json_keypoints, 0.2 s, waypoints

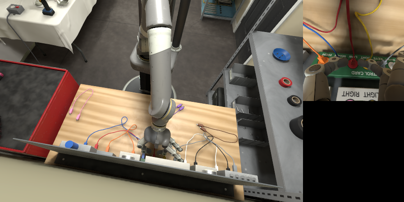R 646 221 920, 45 8 -89, -18 98 -1, 24, tips 0 -26 158, 30 125 157, 0 21 160, -30 125 156. Base. Camera 759 216 1666, -45 -11 -89, -30 95 3
{"arm": {"points": [592.7, 211.6, 1026.5, 650.4, 199.5, 919.7, 642.3, 242.4, 919.5], "thumb": [0.0, -25.9, 158.3], "index": [30.3, 124.5, 157.2], "middle": [0.0, 21.1, 159.6], "ring": [-30.3, 125.2, 156.4]}, "base": [0.0, 0.0, 0.000]}

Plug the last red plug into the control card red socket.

{"arm": {"points": [557.1, 210.5, 1050.5, 612.1, 192.0, 943.4, 610.3, 233.5, 943.3], "thumb": [0.0, -23.3, 158.3], "index": [30.3, 124.7, 157.2], "middle": [0.0, 21.2, 159.6], "ring": [-30.3, 125.9, 155.7]}, "base": [0.1, 0.0, 0.000]}
